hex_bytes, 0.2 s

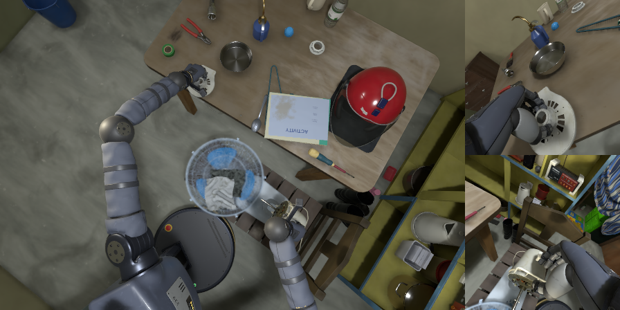R 213 968 -125, -4 97 24, 81 17 -57, 32, tips 15 23 124, 21 70 125, 4 71 125, -12 71 122, -27 73 109. L -151 1076 474, 0 100 0, -48 0 -88, 29, tips 15 -25 124, 21 -68 125, 4 -70 125, -12 -63 122, -28 -65 109. Camera 1897, -1 99 13, 100 1 0

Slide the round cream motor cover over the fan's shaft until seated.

800800800800800800A998008008008008008008008008008008008008008008007FE7FD7A0800800800DA0800800800800800800800800800800800800800800800
